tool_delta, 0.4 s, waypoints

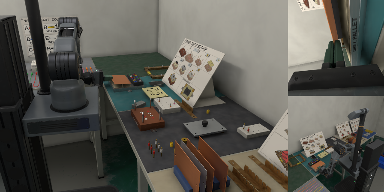R -207 507 1441, 95 10 31, -9 100 -2, 0. Base. Camera 557, 0 40 92, 100 1 0

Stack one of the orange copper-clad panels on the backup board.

R500503499 B500500500
